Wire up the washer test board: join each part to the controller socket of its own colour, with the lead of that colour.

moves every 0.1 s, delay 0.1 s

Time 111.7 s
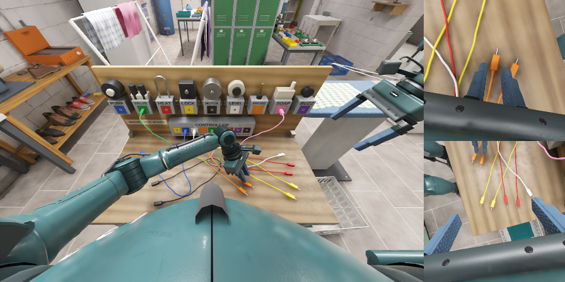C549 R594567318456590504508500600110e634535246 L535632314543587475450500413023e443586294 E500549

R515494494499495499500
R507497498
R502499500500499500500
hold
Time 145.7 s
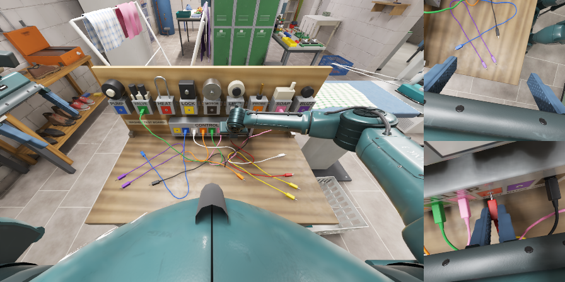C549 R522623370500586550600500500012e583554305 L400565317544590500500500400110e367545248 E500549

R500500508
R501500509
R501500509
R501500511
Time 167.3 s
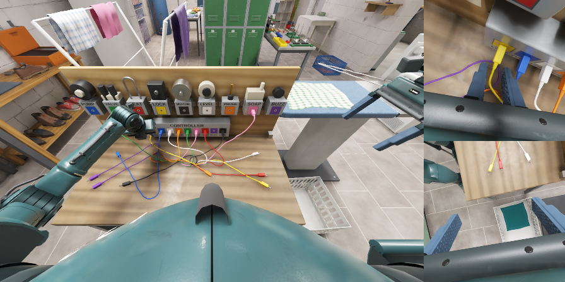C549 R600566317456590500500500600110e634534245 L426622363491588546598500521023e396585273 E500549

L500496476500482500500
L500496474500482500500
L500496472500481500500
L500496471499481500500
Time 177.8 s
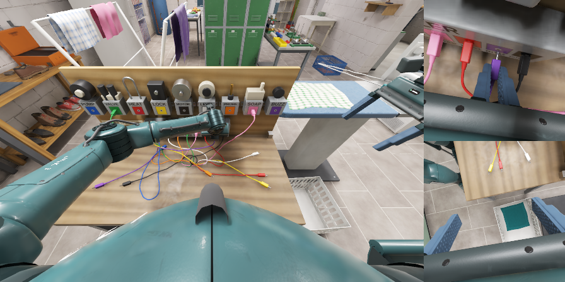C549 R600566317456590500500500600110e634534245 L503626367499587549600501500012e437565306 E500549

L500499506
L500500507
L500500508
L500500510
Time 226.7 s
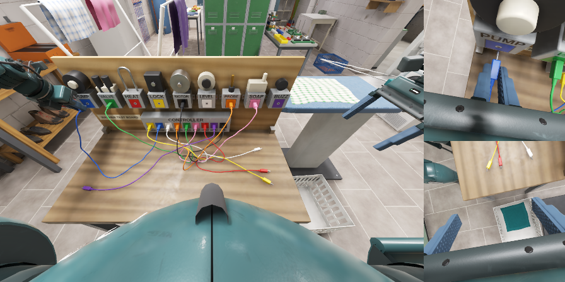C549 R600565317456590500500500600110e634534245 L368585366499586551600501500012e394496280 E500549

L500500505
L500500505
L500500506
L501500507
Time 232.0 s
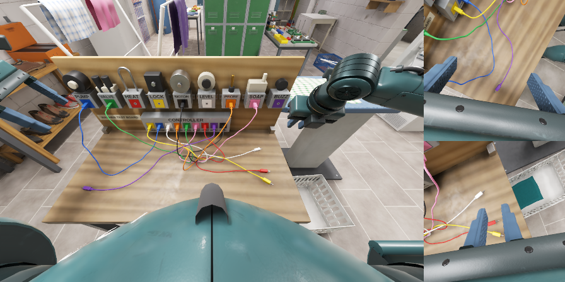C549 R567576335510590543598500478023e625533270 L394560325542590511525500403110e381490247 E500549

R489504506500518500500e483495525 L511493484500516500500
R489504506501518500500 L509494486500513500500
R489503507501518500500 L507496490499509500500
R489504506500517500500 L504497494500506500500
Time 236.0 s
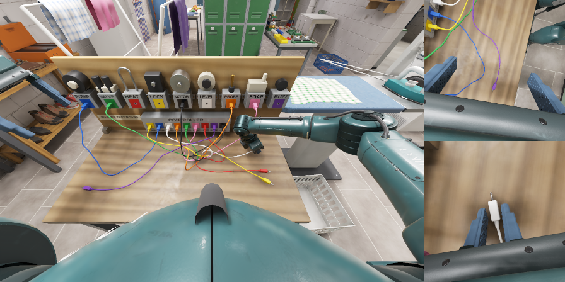C549 R555632353547586517533500406022e585555304 L400556317544590500500500400110e381489244 E500549

R500502500500500500477
hold
R501502499
hold
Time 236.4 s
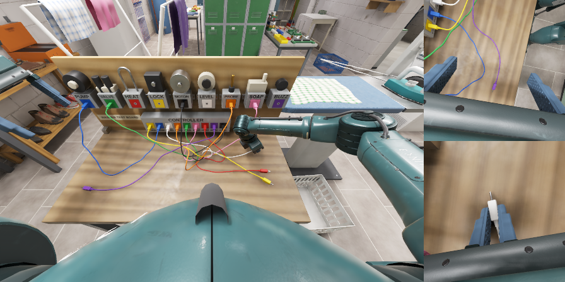C549 R554632354547586517533501406012e584555304 L400557317544590500500500400110e381489244 E500549

hold
hold
R501496498
R501489497
R501476496e507486501
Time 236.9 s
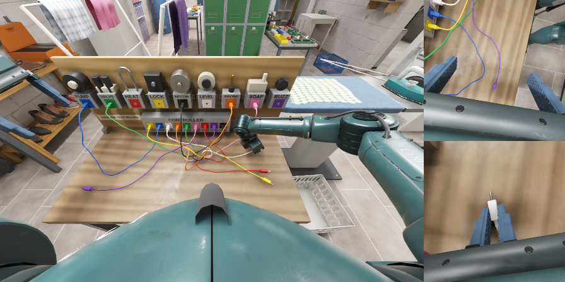C549 R555631353547586517533500406012e585555304 L400557317544590500500500400110e381489244 E500549

R500466494500499500500e511480500
R500457493e511476500
R500452492499499500500
R501450492499499499500
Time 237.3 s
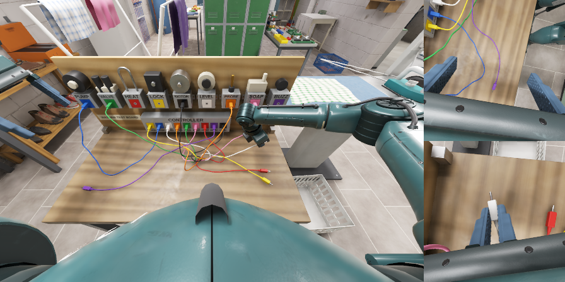C549 R555615350547586518535501406012e589547304 L400556317544590500500500400110e381489244 E500549

R500450492500499499500
R500450492500499499500e508473498
R499453492500498500500e505465497
R494460495500495500500e500465498
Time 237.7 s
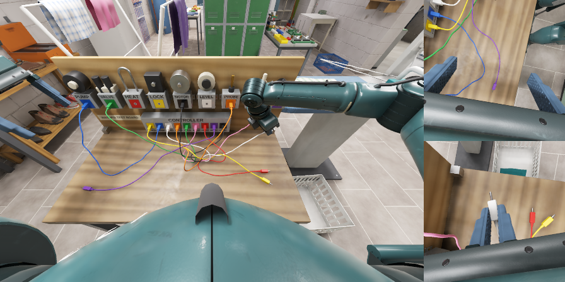C549 R554593346547586519537500407012e594537302 L400557317544590500500500400110e381489244 E500549

R487469498499493499500e494470500
R479481502499489499500e487480504
R473490505500486500500e484489506
R469496506500484501500
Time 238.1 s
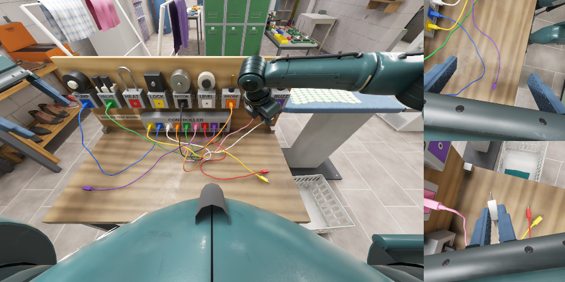C549 R547581346544586525549500413012e592524302 L400556317544590500500500400110e381489244 E500549

R466498508500482501500
R466499508500482500500
R466499508500482500500
R466499508499482501500
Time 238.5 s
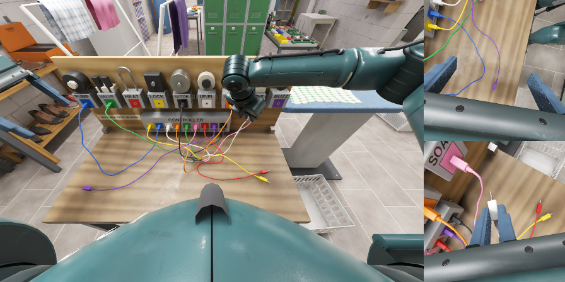C549 R533580349536586536570500429012e584522305 L400556317544590500500500400110e381489244 E500549

R466499508499482501500e483497505
R466499507500482500500e483495504
R466499507500482500500e484500504
R466499508500482501500e484507505
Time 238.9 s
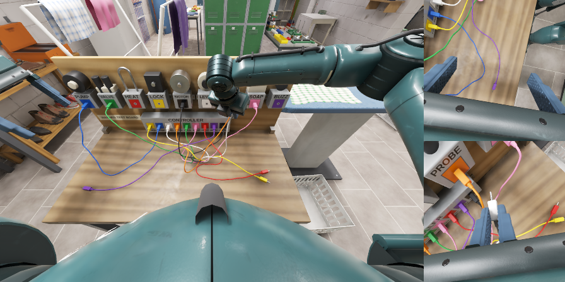C549 R518579353525586544587499451012e576522308 L400557317544590500500500400110e381489244 E500549

R466500508500483501500
R467501508500483501500
R468502508500483500500
R473504511500484500500
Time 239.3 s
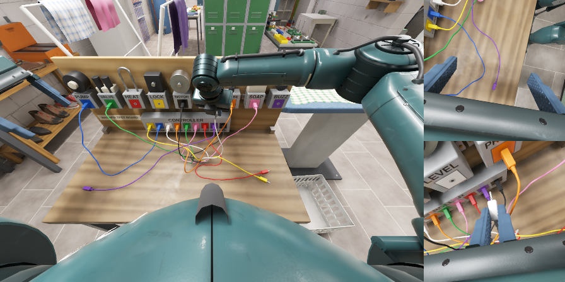C549 R503580356512586549597500476012e569524310 L400557317544590500500500400110e381489244 E500549

R480505514500486500500
R488506515501488501500
R494506515501491501500
R499505512501495500500
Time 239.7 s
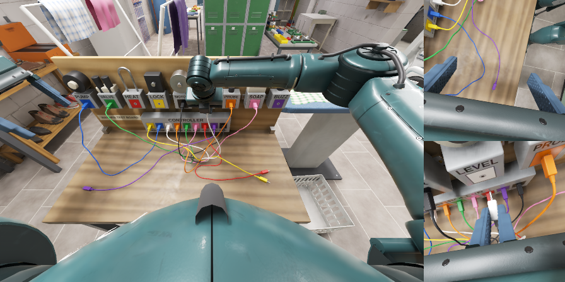C549 R495582362502586551600500495012e565527311 L400557317544590500500500400110e381489244 E500549

R500503508500497500500
hold
hold
hold
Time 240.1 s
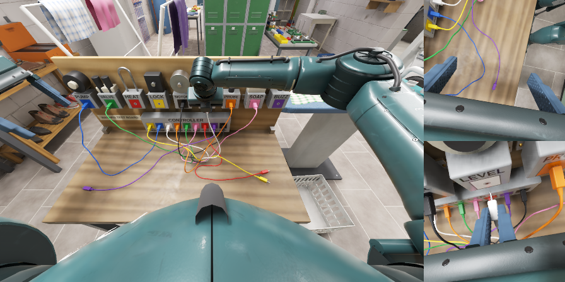C549 R495583365500586551600500500012e565529311 L400557317544590500500500400110e381489244 E500549

hold
R500500500
R499501502498500500500
R498501503495500499500
R498501504495501500500
R499501505497501500500
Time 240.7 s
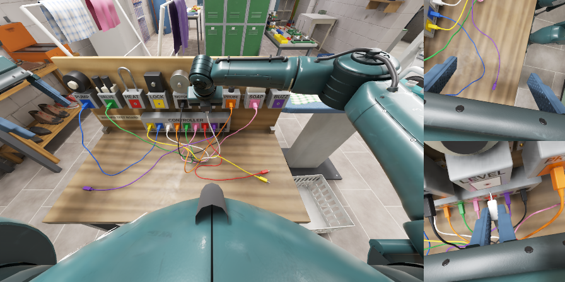C549 R495583366501588548600500500012e563529311 L400557317544590500500500400110e381489244 E500549

R500500505
R500499505
R500500506
R500500506
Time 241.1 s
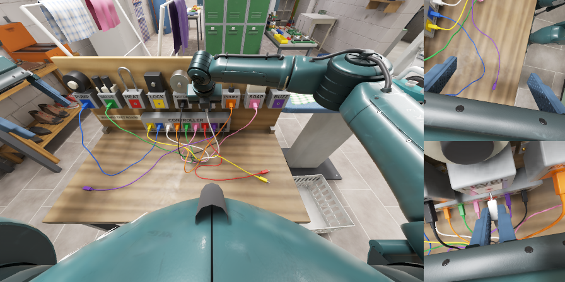C549 R495583368501589546600500499012e562529311 L400557317544590500500500400110e381489244 E500549

R500500506
R500500507
R500500507
R500501508e496498500
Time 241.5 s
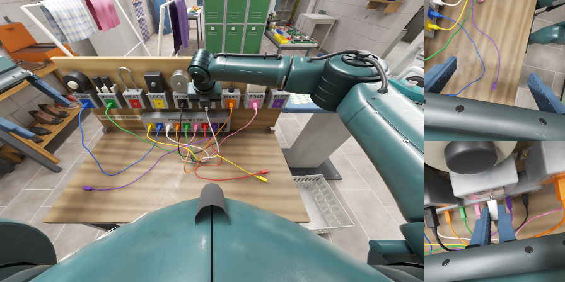C549 R495583370501589545600500499012e560530311 L400557317544590500500500400110e381489244 E500549

R500501508
R501501510
R501501512
R500501512
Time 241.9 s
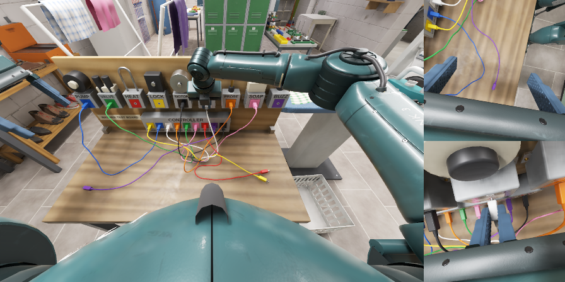C549 R495583372501589545600499499012e559529312 L400556317544590500500500400110e381489244 E500549

R500501513
R500501515
R499502503500500500500
R500501503502500501500
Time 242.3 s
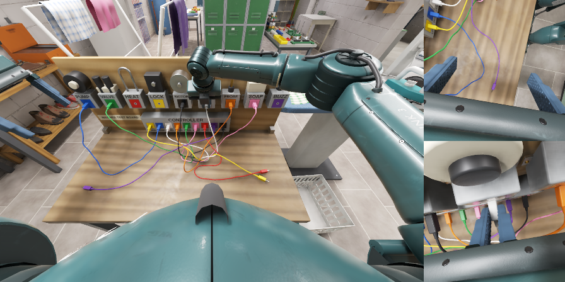C549 R494583373502590543600499499012e557530312 L400556317544590500500500400110e381489245 E500549

hold
R499501503
hold
hold
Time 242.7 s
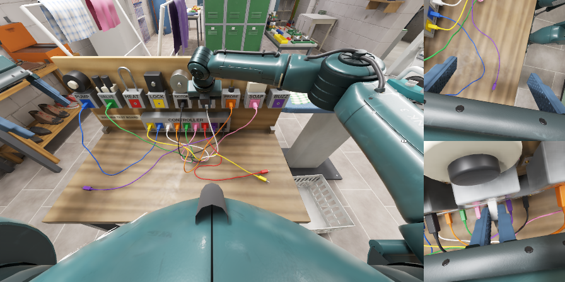C549 R495583373501590544600499499012e559529312 L400556317544590500500500400110e381489244 E500549

R499501501502500501500
R499501499
hold
hold
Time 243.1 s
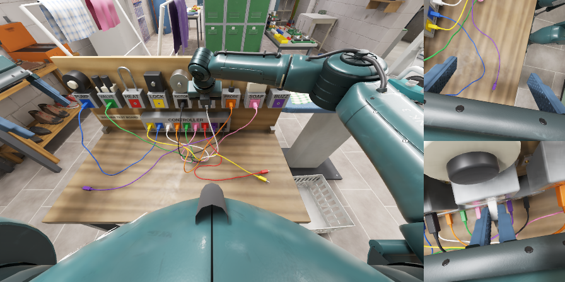C549 R495583372501589546600500499012e560529311 L400556317544590500500500400110e381489244 E500549

hold
R500500499500499500511
hold
R500500500
hold
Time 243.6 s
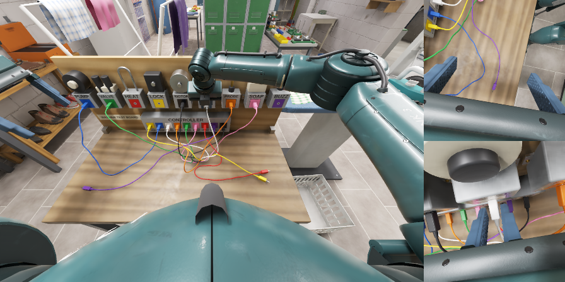C549 R494583372500589546600500500023e560529311 L400556317544590500500500400110e381489244 E500549

R500499499
R500497495
R500493491501499500500
R501489487501497500500
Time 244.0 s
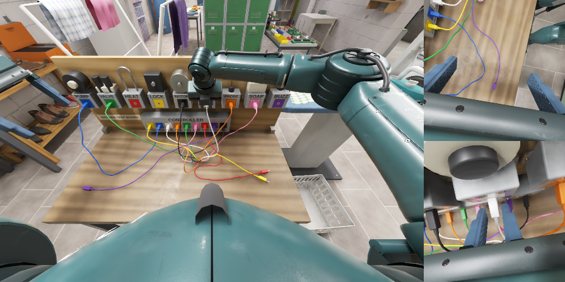C549 R495582371500589546600500500023e561529311 L400556317544590500500500400110e381489244 E500549

R504488483501495500500
R507488479501492500500
R511492478501489500500e527492495
R515499478500486500500e532494493
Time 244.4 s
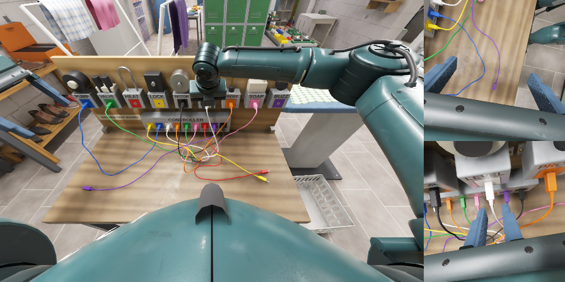C549 R497577362495588548600500510023e568526310 L400556317544590500500500400110e381489244 E500549

R518505478500485500500e534501492
R519509478500484500500
R518512479500483500500
R518513479499483500500
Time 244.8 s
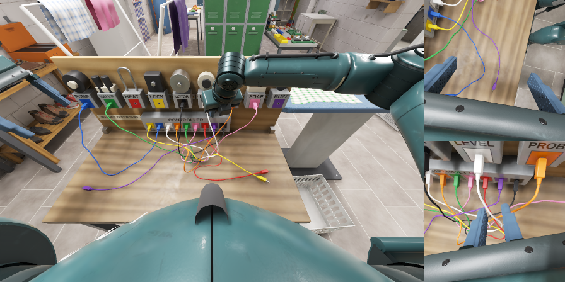C549 R504579353484587546594500533023e582526307 L400556317544590500500500400110e381489244 E500549

R518514479499483500500
R518514479500483501500
R518514479500483501500
R518514479499483500500
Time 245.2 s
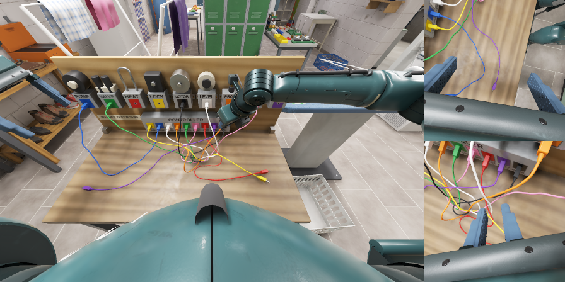C549 R512585344472587541583500556023e597530300 L400556317544590500500500400110e381489244 E500549

R518513480499484500500
R518513479500484501500
R517511480500484501500e523504479
R515509482500485500500e519502482
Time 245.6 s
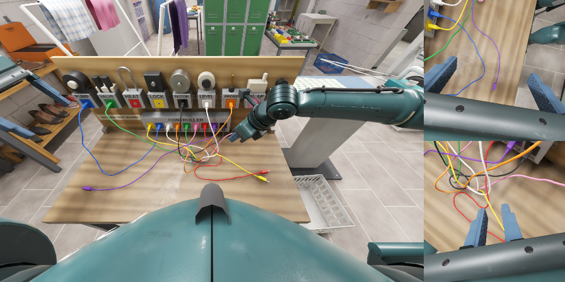C549 R520591335463587533566500575023e609534291 L400556317544590500500500400110e381489244 E500549

R512507486499489500500e513501486 Le500497501
R508505491499493500500
R504503495500496500500
hold
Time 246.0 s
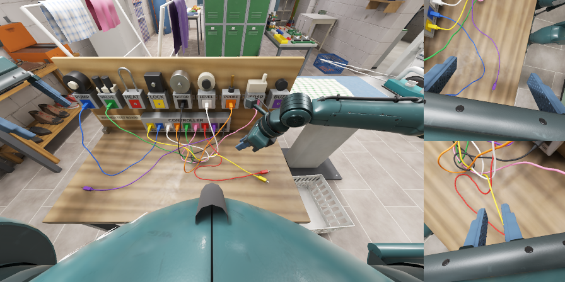C549 R525594329458587527554500584023e615535285 L400557317544590499500499400110e381489244 E500549

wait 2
B500501500
B500504500
R500500500 B500508500
B499513500
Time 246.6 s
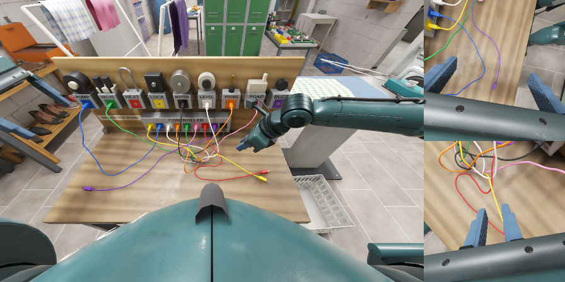C549 R525594329458587527554500584023e615535285 L400557317544590500500500400110e381489244 E500549

B499517500
B500521500
B500525500
B500528500
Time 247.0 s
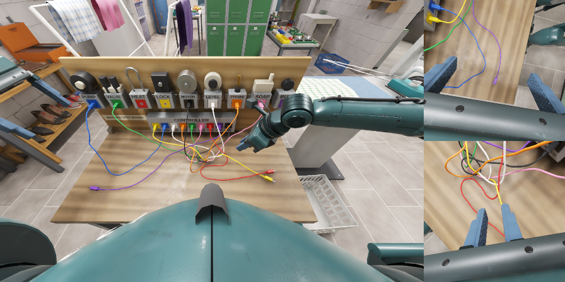C549 R525594329458587527554500584023e616535285 L400557317544590500500500400110e381489244 E500549

B499531500
R500500500 B499533500
B499535500
B499535501
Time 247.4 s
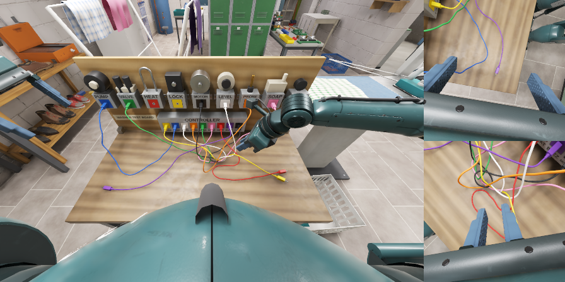C549 R525594329458587527554500584023e616535285 L400557317544590500500500400110e381489244 E500549

B499536501
B500537500
B500537500
B499536500
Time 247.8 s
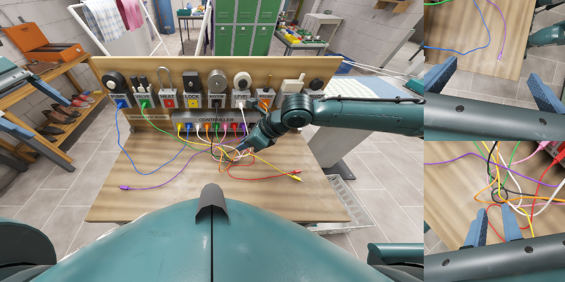C549 R525594329458587527554500584023e616535285 L400557317544590500500500400110e381489244 E500549

B499535500
B499533500
B500531500
B500528500
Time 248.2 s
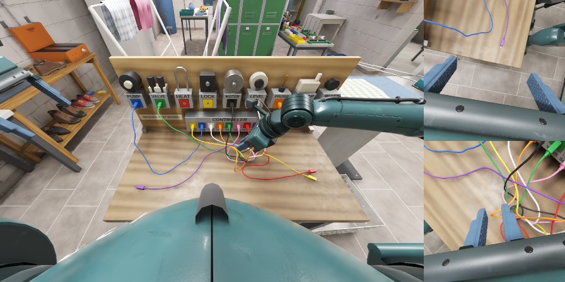C549 R525594329458587527554500584023e616535285 L400557317544590500500500400110e381489244 E500549

B500525501
B499521501
B499517500
B500513500
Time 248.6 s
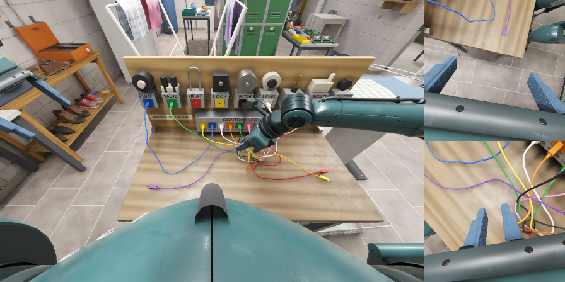C549 R525594329458587527554500584023e616535285 L400557317544590500500500400110e381489244 E500549

B500509500
B500505500
hold
hold
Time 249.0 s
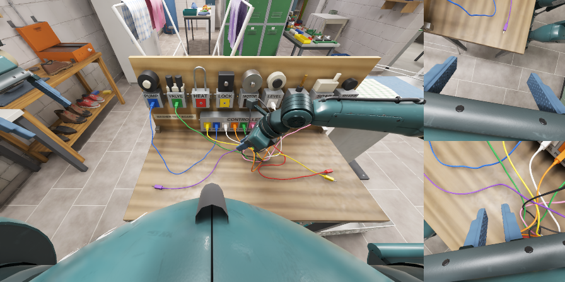C549 R525594329458587527554500584023e616535285 L400557317544590500500500400110e381489244 E500549

hold
hold
hold
R495502498500499500500
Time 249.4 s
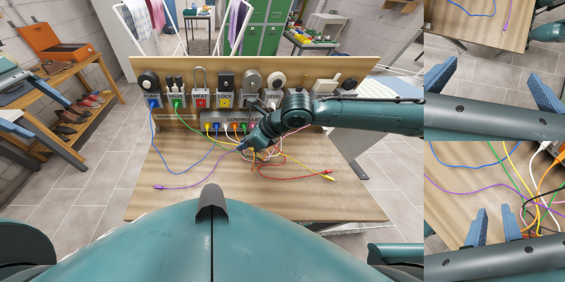C549 R525594329458587527554500584023e616535285 L400557317544590500500500400110e381489244 E500549

R489504496
R479506493500497500500
R470509491500496500500
R462512489500495500500
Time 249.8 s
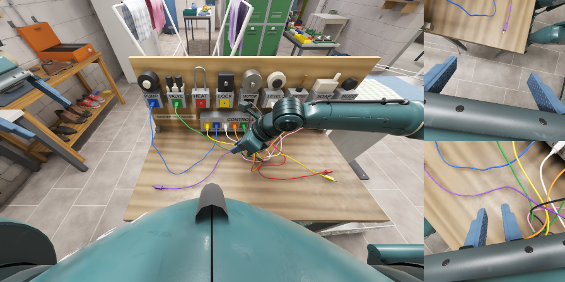C549 R518596327457587526551500586023e613536288 L400557317544590500500500400110e381489244 E500549

R457513487500494500500
R455513485500494500500e464508526
R455513485500494500500e462507524
R456514486500494500500
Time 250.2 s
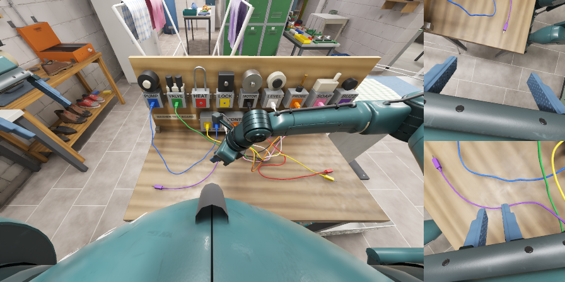C549 R499602321455587522543500590023e599540299 L400557317544590500500500400110e381489244 E500549

R456514486500494500500
R455513485501493501500
R455513485501493501500
R456514486500494500500e456511509
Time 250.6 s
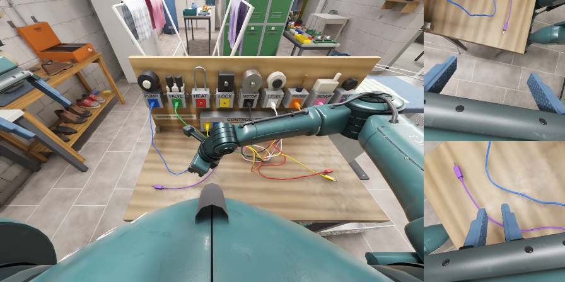C549 R479608315453587517534500594023e581546307 L400557317544590500500500400110e381489244 E500549

R456514486500494500500e455510506
R457514486500494500500e458511503
R460515487500494500500e461512500
R468515490500494501500e469510498
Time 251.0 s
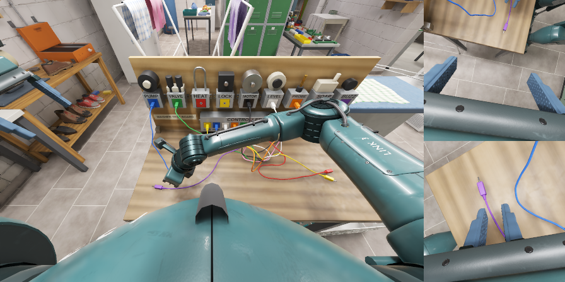C549 R460615309452587513525500597023e561551310 L400557317544590499500499400110e381489244 E500549

R477515492500494501500e479509497
R488512496500496500500
R495509498500498500500
hold
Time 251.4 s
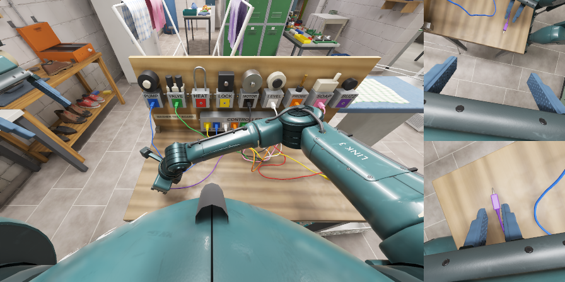C549 R451621306451587509519500598023e550555309 L400557317544590500500500400110e381489244 E500549

R500501500500499500500
hold
hold
R500500500
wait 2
R501501500
hold
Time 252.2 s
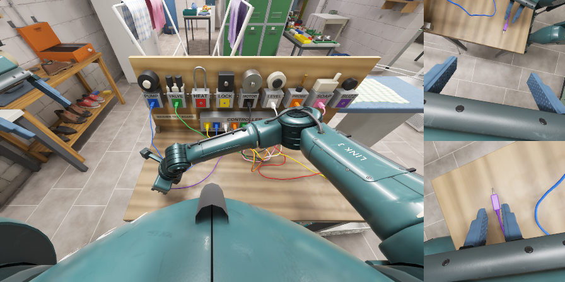C549 R451622306451587509517500598023e550556309 L400557317544590500500500400110e381489244 E500549

hold
hold
R498503500
R495508501
R493513502500500501500
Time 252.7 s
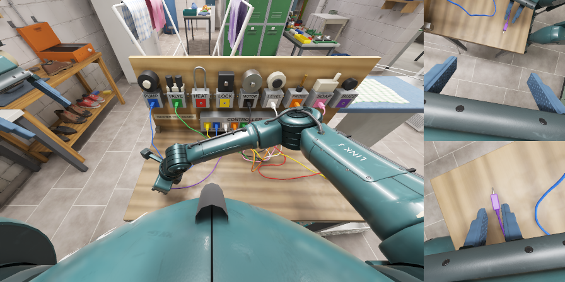C549 R451622306451587509518500598023e550556309 L400557317544590500500500400110e381489244 E500549

R492516502
R493516502
R495514501
R497510501
